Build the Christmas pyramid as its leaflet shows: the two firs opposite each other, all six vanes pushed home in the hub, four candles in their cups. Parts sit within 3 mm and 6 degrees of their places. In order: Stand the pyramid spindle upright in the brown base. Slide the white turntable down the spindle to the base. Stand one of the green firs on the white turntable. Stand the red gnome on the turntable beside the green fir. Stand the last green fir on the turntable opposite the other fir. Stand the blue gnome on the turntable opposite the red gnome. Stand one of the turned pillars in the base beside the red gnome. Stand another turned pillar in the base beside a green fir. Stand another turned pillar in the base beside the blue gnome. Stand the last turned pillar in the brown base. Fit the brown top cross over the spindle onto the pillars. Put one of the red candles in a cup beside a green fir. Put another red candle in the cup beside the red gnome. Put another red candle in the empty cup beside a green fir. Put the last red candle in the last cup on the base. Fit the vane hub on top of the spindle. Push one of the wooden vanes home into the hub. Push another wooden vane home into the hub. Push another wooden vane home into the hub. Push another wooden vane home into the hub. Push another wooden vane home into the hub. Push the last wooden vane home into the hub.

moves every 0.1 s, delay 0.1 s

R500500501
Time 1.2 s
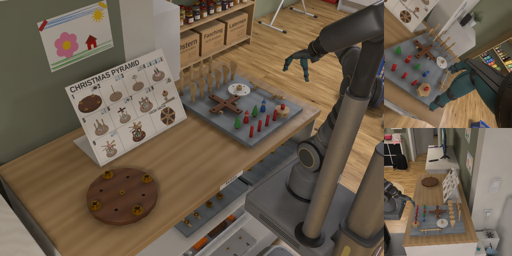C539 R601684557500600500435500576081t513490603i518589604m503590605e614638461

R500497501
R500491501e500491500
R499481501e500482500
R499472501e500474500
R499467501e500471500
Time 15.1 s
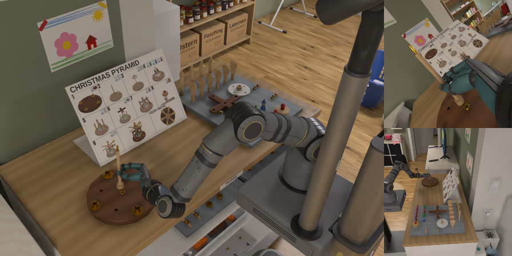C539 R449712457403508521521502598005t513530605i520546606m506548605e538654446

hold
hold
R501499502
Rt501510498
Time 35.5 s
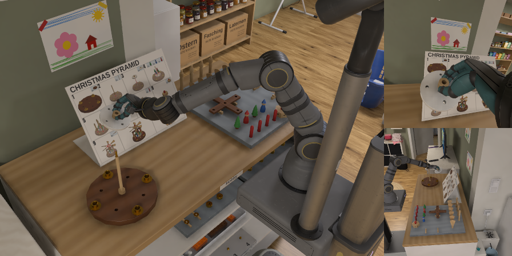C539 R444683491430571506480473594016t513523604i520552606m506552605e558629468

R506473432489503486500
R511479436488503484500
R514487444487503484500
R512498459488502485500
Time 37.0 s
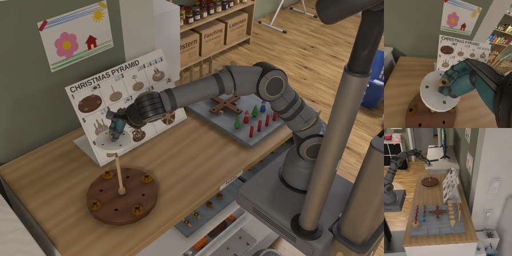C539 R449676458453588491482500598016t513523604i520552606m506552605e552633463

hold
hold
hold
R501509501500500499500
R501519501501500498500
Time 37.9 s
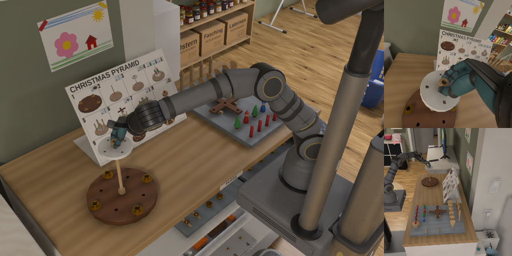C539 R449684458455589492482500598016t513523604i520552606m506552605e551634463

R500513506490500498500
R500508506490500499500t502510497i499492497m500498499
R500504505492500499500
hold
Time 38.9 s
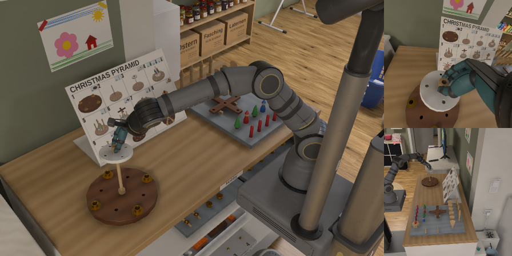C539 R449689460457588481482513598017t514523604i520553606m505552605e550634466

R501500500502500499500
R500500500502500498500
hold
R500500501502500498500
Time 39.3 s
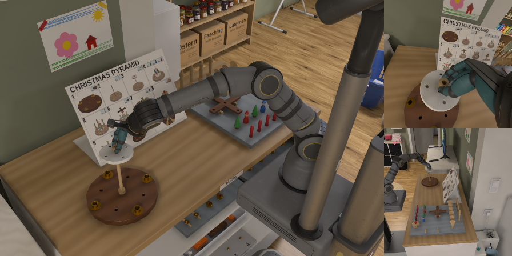C539 R449689460458589482483511598017t513523605i520553606m505553605e550635466

R500502501
R501503501502500499500
R501504500502500500500
R501504500503500500500
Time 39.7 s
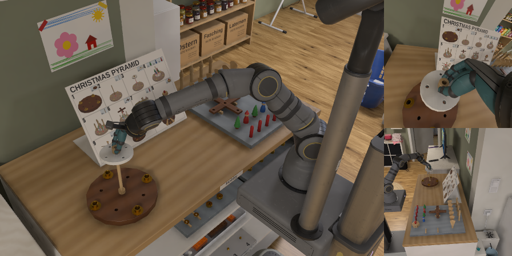C539 R449690459460590484483510598017t513523605i520553606m505553605e549636465

R501504498505500501500
R501504497508500501500
R501504496509500502500t502511497
R500499502498500500500t502513496i498491497m500497499
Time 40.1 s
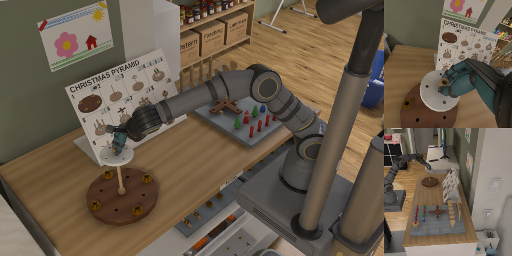C539 R449691459459590488483505598017t513523605i520552606m505552605e549636464

hold
hold
hold
hold
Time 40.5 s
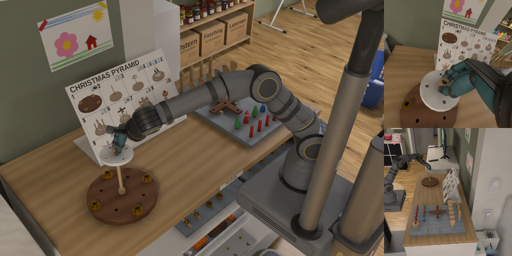C539 R449691459459590487483506598016t513524604i520553606m505552605e549636464

hold
R501496501t502510498i499492498m500498500
R501494501
R501493501
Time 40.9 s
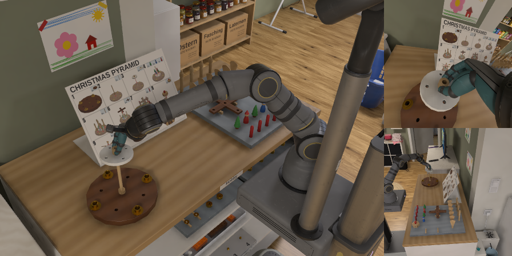C539 R449690459459590487483507598016t513524604i520553606m505553606e549636465

Rt502510497m500498499
hold
hold
hold
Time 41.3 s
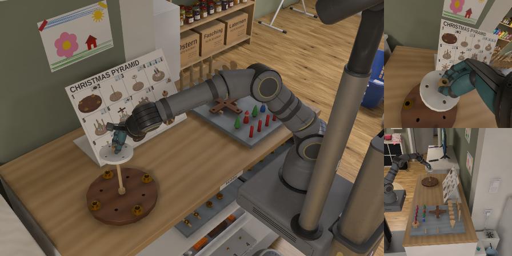C539 R449689459459590487483507598016t513524604i520553606m505553605e549636465

hold
R500500501501500499500
R500500500
R500500500502500498500
R500499500
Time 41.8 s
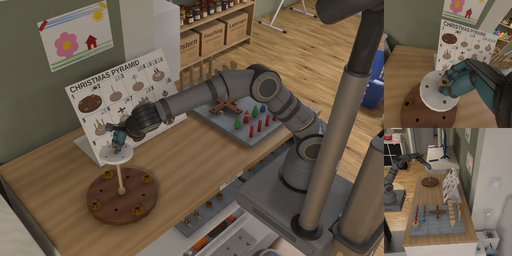C539 R449689459460591487483506598016t513524604i520553606m505553605e549636465

R500499500502500498500
R500499500
R500499500502500498500
R500499500502500499500
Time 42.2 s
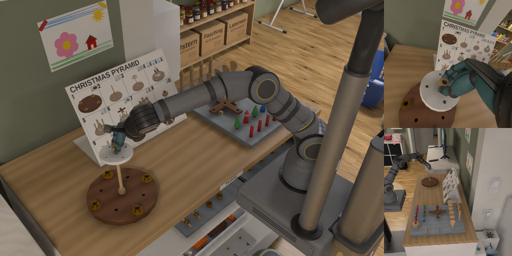C539 R449689459462592489483504598016t513524604i520553606m505553605e548637464

R500500500502500499500
R499499500502500499500
R500499500502500498500
R500499500502500498500
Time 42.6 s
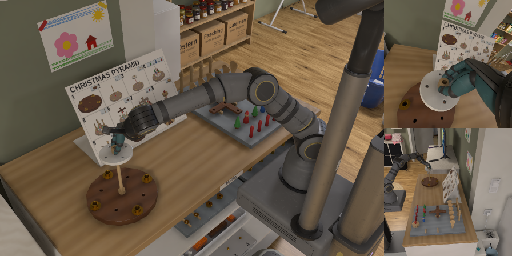C539 R448689459463592491483502599016t513524604i520553606m505553605e547638463

R500500499502500498500
R499500500502500498500
R499499500502500498500
R500499500502500498500
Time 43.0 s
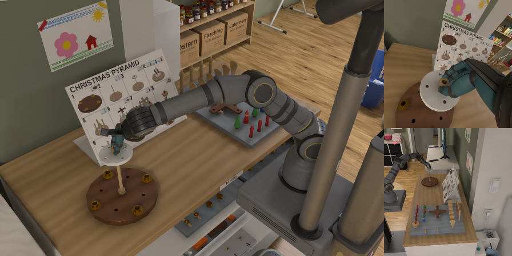C539 R448689458465593493483501599016t513524604i520553606m505553605e546639462

R500499500502500499500
R500500500502500499500
R500500500502500499500
R500500500502499498500
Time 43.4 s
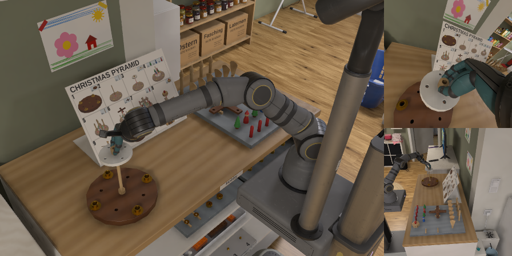C539 R448689458466594496483499599016t513524604i520553606m505553605e545640462

R500499500502500498500
R500499500502500498500
R500500499502500498500
R499500499502500498500
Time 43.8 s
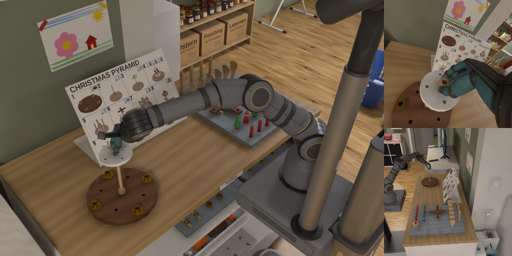C539 R448689458469595498483497598016t513524604i520553606m505553605e544641461

R499500499502500499500
R500500500503500499500
R500500500
R500501500502500499500
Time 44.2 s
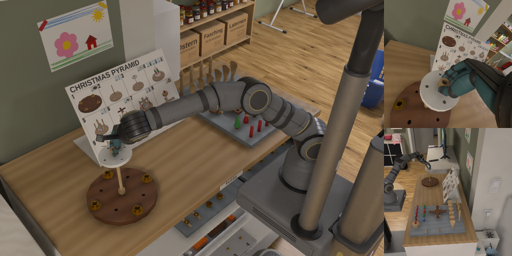C539 R448690457470595500483494598016t513524604i520553606m505553605e543643460

R501503501
R502504501500500501500
R503504502498500504500
R504503502497500507500
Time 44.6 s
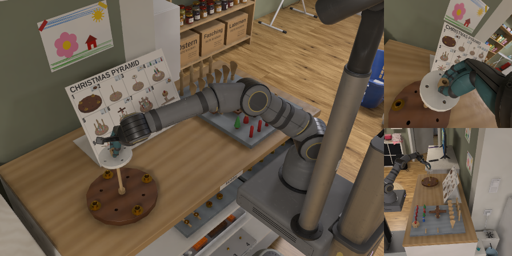C539 R448691457470595501483493598016t513524604i520553606m505553605e542643459

R505503503497500509500
R505503503497500509500
R504503502497500507500
hold
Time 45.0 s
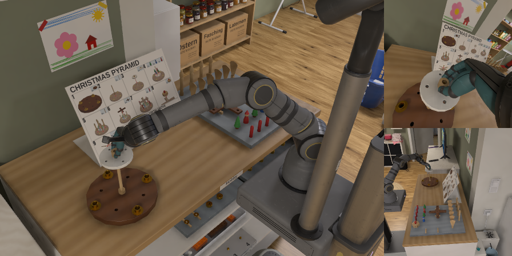C539 R449692458462592498483495598016t513524604i520553606m505553605e546639461

R502500501
hold
hold
hold
R501510501
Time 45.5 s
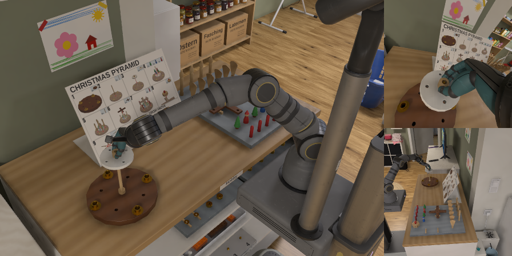C539 R449692458460591497483496598016t513524604i520553606m505553605e547638462

R500522502
R500535502
R501542502
R501545501
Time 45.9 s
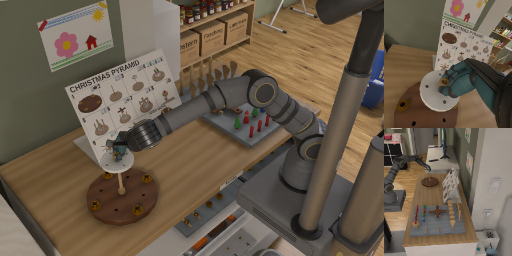C539 R449697458460591497483496598016t513524604i520553606m505553605e546639462

R501546501
R501547501
R501547501
R501542501
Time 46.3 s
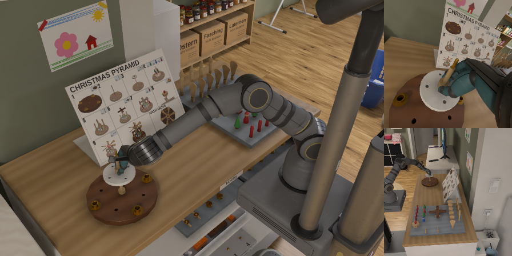C539 R449712458460591497483496598016t513524604i520553606m505553605e543642461

R501536501
R501527501
R501519501
R501511501
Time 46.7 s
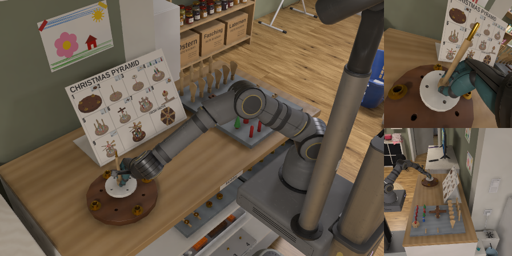C539 R449724458460591497483496598016t513524604i520553606m505553605e539647461

hold
hold
hold
hold
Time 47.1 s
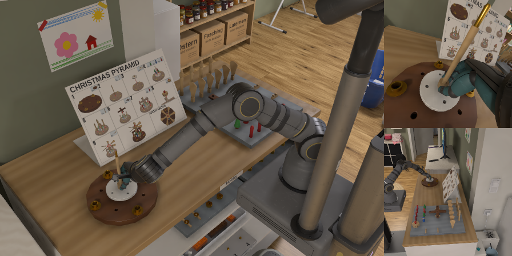C539 R449727458460591497483496598016t513524604i520553606m505553605e539648460

Rt501505499i499496499m500499500
Rt499500500i500499500m500499500
Rt500499500i500501500m500501500
Rt500499500i500502500m500502500
Rt501498500i500503500m500503500
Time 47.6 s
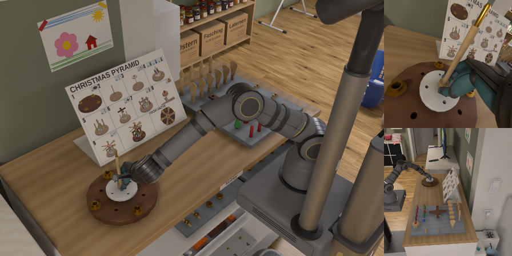C539 R449727458460591497483496598019t512522605i521554606m505553606e539648460

Rt501497500i500503500m500503500
Rt500492500i500510500m500509500
Rt500494500i500508499
Rt500496500
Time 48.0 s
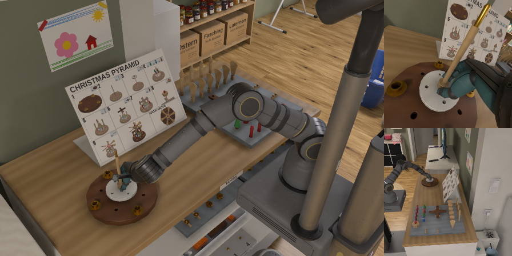C539 R449727458460591497483496598030t513517605i520560606m505559606e539648460

hold
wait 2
R503494501
R507484501
R514473506502497501500
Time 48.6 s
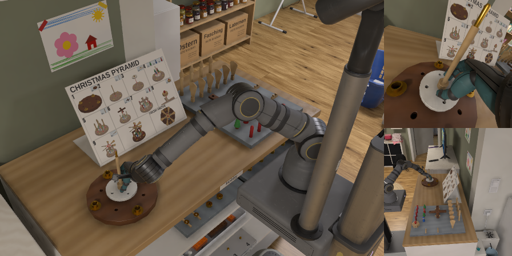C539 R449727458460591497483496598036t513515604i520564605m505563606e539648460

R521465514506491503500
R526471528511485506500e536461505
R528487544515480507500e535465507
R528505558517478507500
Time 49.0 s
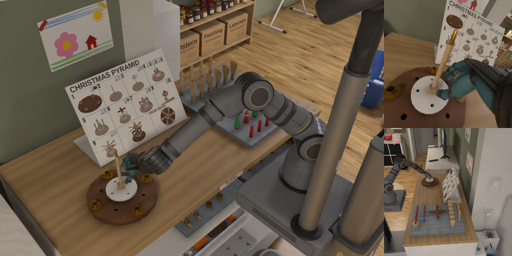C539 R454718461457590498476490597036t513515604i520564605m505563606e546639462

R528516566516479505500
R529521568515481503500
R531520568513483501500
R532516567512485500500
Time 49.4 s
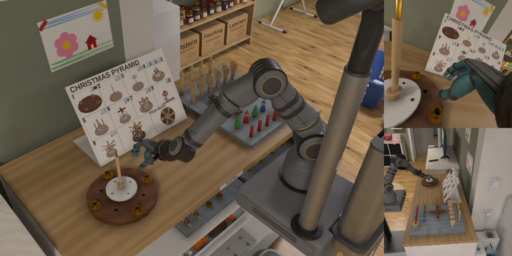C539 R462720480451587504457471586036t513515604i520564605m505563606e553632466

R534512567511487499500
R536507567510489499500
R539502566510491498500
R541499565509492497500
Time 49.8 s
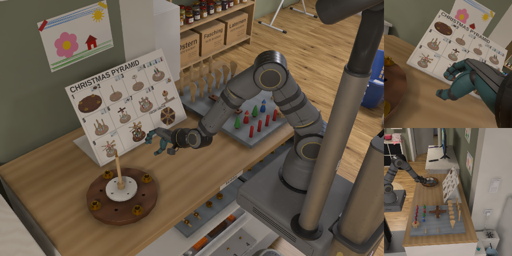C539 R472724501450586508445461574036t513515604i520564605m505563606e556631473

R543496563508493496500
R546494561507494495500
R549492559506494494500
R551490557506495494500
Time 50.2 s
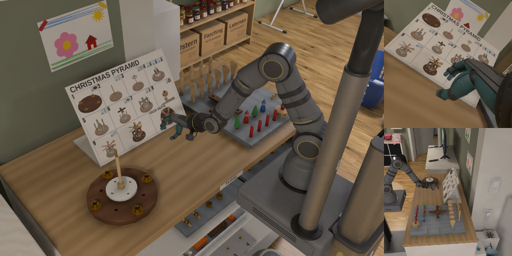C539 R485724521452587512438457566036t513515604i520564605m505563606e562629481

R554490554505495493500
R556489551504494492500
R559488548503494491500
R562488544502493491500
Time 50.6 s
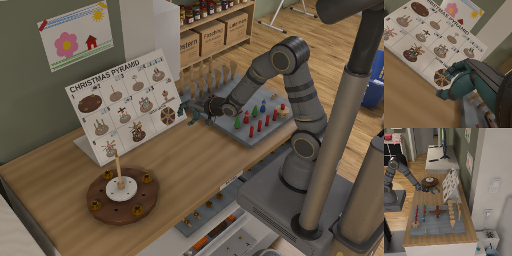C539 R501721538457589514432458560036t513515604i520564605m505563606e571626485

R565488540502493490500
R567489535501492489500
R569490531500491488500
R571491527499490487500
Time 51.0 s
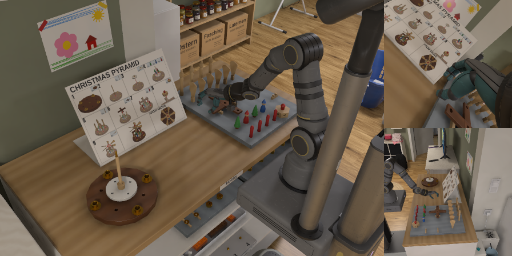C539 R520717551465593514424463554036t513515605i520564605m505563606e580624487

R572492524498490487500
R574495520497489486500
R575497517496488485500
R572502514496487484500
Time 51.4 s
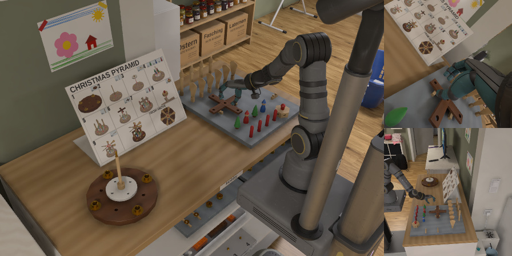C539 R542714558476597510415474545036t513515605i520564605m505563606e586623487

R565507511495487483500
R552512507495488484500
R536516505496489486500
R522515503497492490500
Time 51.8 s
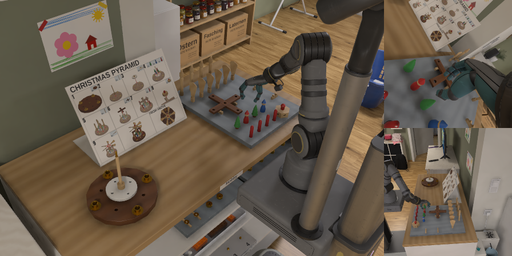C539 R564716562491600503406491534036t513515605i520564605m505563606e588625492

R510511502
hold
R501502500
hold
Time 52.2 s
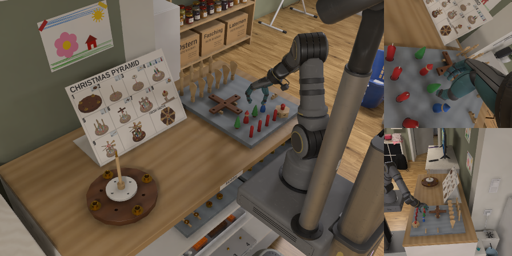C539 R569719562500600500404500528036t513515605i520564605m505563606e587627495

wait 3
R499500500
hold
R499500499
hold
hold
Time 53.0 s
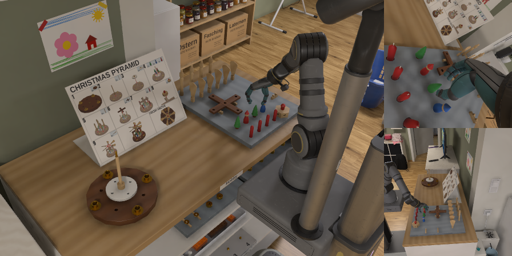C539 R569720562500600500404500528036t513515605i520564605m505563606e587627495

hold
R500513501
R500525501
R500534501
R500534501
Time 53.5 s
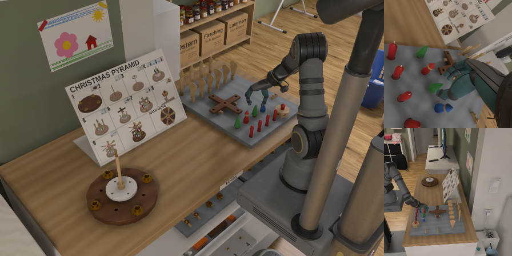C539 R569722562500600500404500527036t513515605i520564605m505563606e587628497

R500525501
hold
R500506500
Rt500503500i500497500m500496499
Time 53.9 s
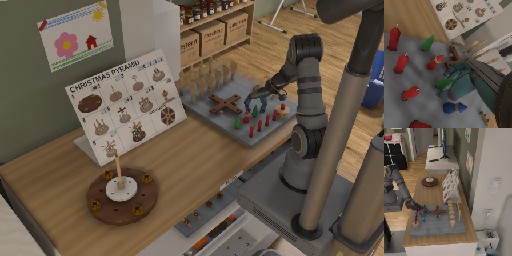C539 R569731562500600500404500527036t513515605i520564605m505563606e586631502

Rt500506500i500495500m500494499
hold
Rt500505500i500495500m500495500
Rt500504500i500495500m500496500
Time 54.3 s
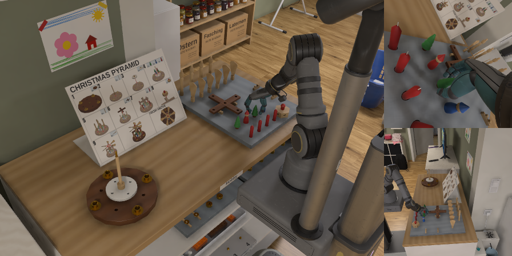C539 R569732562500600500404500528028t513519605i520560605m505559605e586631502

Rt500504500i500495500m500496500
Rt500504500i500495500m500496500
Rt500504500i500495500m500496500
Rt500504500i499495500m500496500
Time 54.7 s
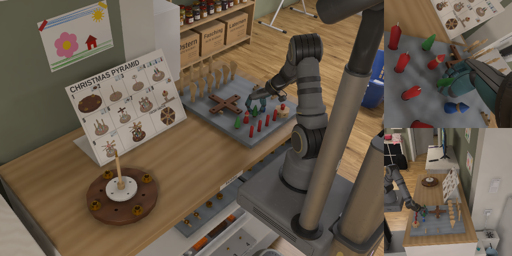C539 R569732562500600500404500528018t513523605i520555605m505554605e586631502

Rt500501500i499499500m500499500
Rt500506498i499498499m500498499
Rt501512496i499496498m500496498
R500498501t501515495i499494498m500494497
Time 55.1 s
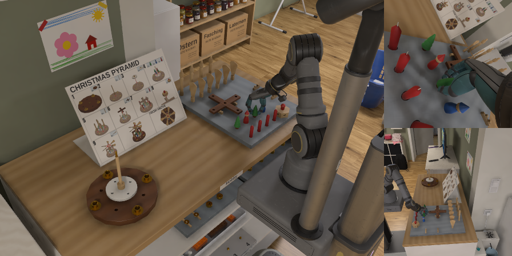C539 R569732562500600500404500528016t513524605i520553606m505553605e586631502

R500490501t501513496
R500483500i499493498m499492497
R500483500
hold
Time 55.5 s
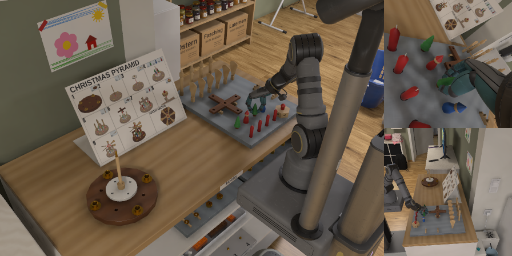C539 R569730562500600500404500528014t513526604i520553605m505553605e586630501

hold
hold
hold
R498489500500498500500
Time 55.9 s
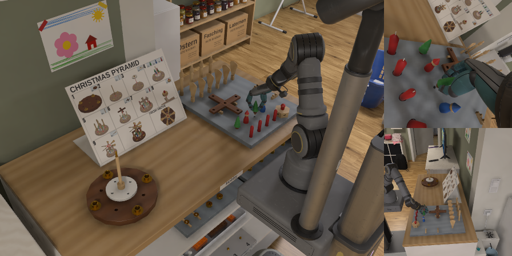C539 R569727562500600500404500528014t513526604i520552605m505552605e586629499

R493477499501496500500
R479466496502492499500
R463461493503488498500
R446467489504485498500
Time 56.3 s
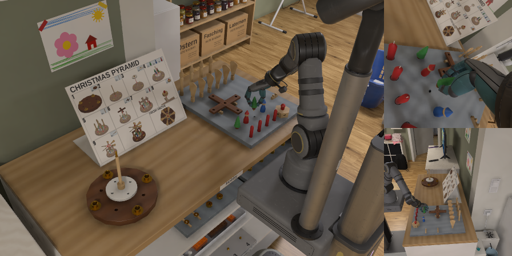C539 R566720562500600502403500523014t513526604i520552605m505552605e586627497

R435476485504484499500
R429486482503484499500
R426494479502484500500
R426498476501485500500
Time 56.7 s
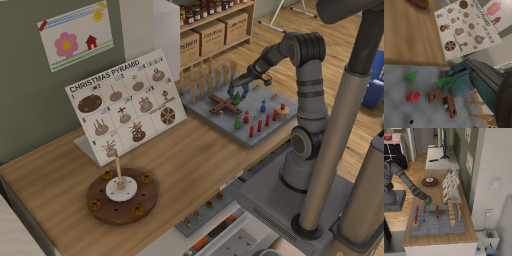C539 R547713557502600505400501506014t513526604i520552605m504552605e583625491

R427501473500486501500
R428502470499487502500
R429502467498487502500
R431502464498488502500
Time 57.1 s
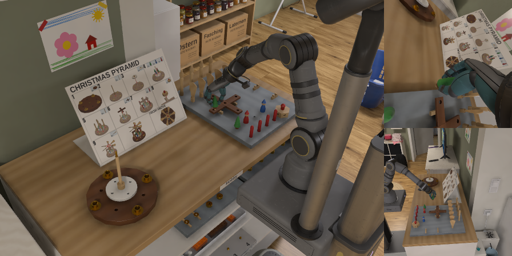C539 R524713549500600506400501491014t513526604i520552605m504552605e577626490

R433501461498489502500
R435500457497490503500
R437499455497490503500t500512497
R439498452497491503500
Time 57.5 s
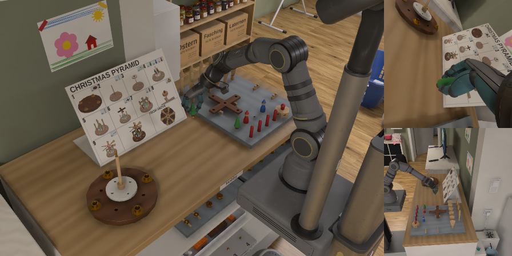C539 R503714537498600503402498479014t513526604i520552605m504552605e571628490

R441497450497491502500
R444495447498492502500
R446494445498493502500
R448493444498493502500
